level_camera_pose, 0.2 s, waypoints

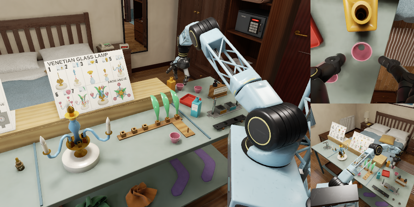R 190 716 1449, -1 100 3, -53 -3 85, 71, tips 0 -48 176, 30 125 157, 0 46 178, -30 122 159. Base. Camera 1651, 1 54 84, 100 -1 0
R547679612499600503447497585071t500500500i500500500m500500500r500500500 B500500500

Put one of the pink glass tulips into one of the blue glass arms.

R547683612499600503447497585072r500503497
